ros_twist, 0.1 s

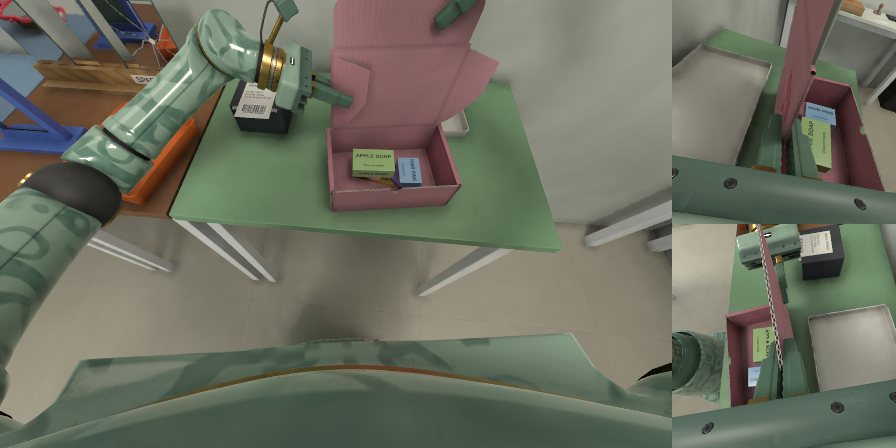R 600 -176 268, -1 67 -74, 100 1 -1, 2. L 594 -40 147, -1 -91 -42, -100 1 1, 6. Base. Camera 191 -3 452, 43 -2 -90, -5 -100 0

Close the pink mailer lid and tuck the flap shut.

right_twist: {linear: {x: 0.000, y: 0.004, z: -0.006}, angular: {x: 0.00, y: -0.06, z: 0.02}}
right_gripper: {position: 0.020}
left_twist: {linear: {x: 0.000, y: 0.000, z: 0.000}, angular: {x: 0.00, y: 0.00, z: 0.00}}
left_gripper: {position: 0.000}
cmd_vel: {linear: {x: 0.000, y: 0.000}, angular: {z: 0.00}}
